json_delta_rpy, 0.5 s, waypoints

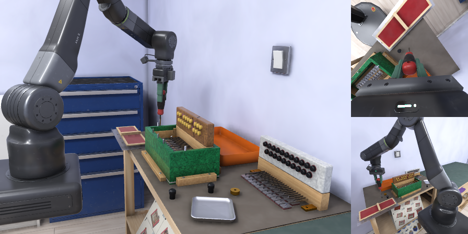R 504 284 174, -5 4 -100, 61 79 0, 31. Base. Camera 161 -893 387, 32 92 -23, 95 -32 1

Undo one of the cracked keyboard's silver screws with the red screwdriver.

{"arm": {"position": {"x": -0.4, "y": -0.4, "z": 24.9}, "rotation": {"roll": -2.0, "pitch": -2.7, "yaw": 0.1}, "grip": 0.00}}
